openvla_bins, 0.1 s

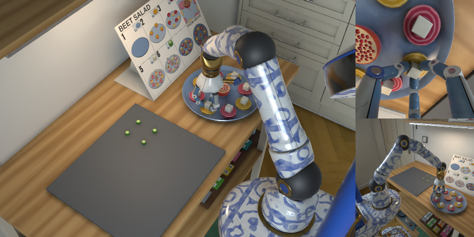R 108 -52 1507, 0 67 75, -56 62 -55, 23, tips 0 -19 146, 18 9 146, -18 9 146. Base. Camera 1127, 0 -66 -75

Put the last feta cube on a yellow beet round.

128 127 127 128 128 128 51 128 126 128 130 129 128 128 128 128 128 128 128
